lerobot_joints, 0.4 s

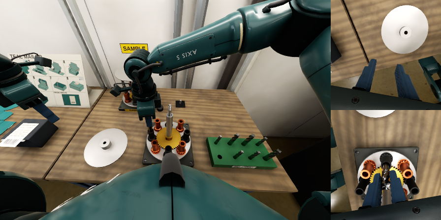R joints 116 0 -109 96 -64 70 -15, 362 74 164, -1 1 -100, 98 20 -1, 16. L joints 142 86 -122 124 -76 104 9, 320 371 230, 0 -1 -100, -50 -87 0, 36. Torso joints 409. Base. Camera 110 3 488, 69 3 -72, 4 -100 0
{"right_j1.pos": 116.2, "right_j2.pos": 0.1, "right_j3.pos": -109.1, "right_j4.pos": 96.2, "right_j5.pos": -63.7, "right_j6.pos": 69.9, "right_j7.pos": -14.9, "right_grip.pos": 14, "left_j1.pos": 142.1, "left_j2.pos": 86.3, "left_j3.pos": -122.0, "left_j4.pos": 124.0, "left_j5.pos": -75.9, "left_j6.pos": 104.5, "left_j7.pos": 8.8, "left_grip.pos": 33, "t1.pos": 409.5, "forward.pos": 0.0, "left.pos": 0.0, "turn_left.pos": 0.0}

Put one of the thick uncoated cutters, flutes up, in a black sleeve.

{"right_j1.pos": 115.3, "right_j2.pos": -0.2, "right_j3.pos": -109.9, "right_j4.pos": 96.3, "right_j5.pos": -64.7, "right_j6.pos": 69.0, "right_j7.pos": -14.5, "right_grip.pos": 0, "left_j1.pos": 142.2, "left_j2.pos": 86.3, "left_j3.pos": -122.0, "left_j4.pos": 124.0, "left_j5.pos": -75.9, "left_j6.pos": 104.5, "left_j7.pos": 8.8, "left_grip.pos": 33, "t1.pos": 409.5, "forward.pos": 0.0, "left.pos": 0.0, "turn_left.pos": 0.0}
